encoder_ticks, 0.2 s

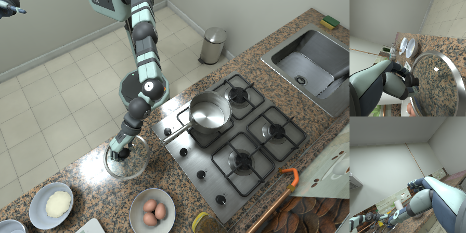R joints 137 46 16 122 -60 8 -10, 486 -77 357, 2 100 4, 92 -3 38, 81, tips 13 -10 103, 18 89 104, 3 90 105, -11 90 102. L joints 102 34 -26 21 -50 -20 -19, 685 501 139, 28 23 -93, -88 46 -15, 29, tips 14 -19 104, 17 -60 105, 3 -61 105, -10 -54 102. Torso joints 789. Camera 712 717 755, -37 -18 -91, -48 88 2
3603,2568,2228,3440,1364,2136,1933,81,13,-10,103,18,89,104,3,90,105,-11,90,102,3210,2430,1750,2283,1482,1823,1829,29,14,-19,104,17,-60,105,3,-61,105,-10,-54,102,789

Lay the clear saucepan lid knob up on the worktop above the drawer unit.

3602,2567,2228,3440,1364,2136,1933,81,13,-10,103,18,89,104,3,90,105,-11,90,102,3131,2444,1831,2250,1516,1822,1774,15,14,-39,99,17,-46,102,4,-52,103,-10,-54,102,789
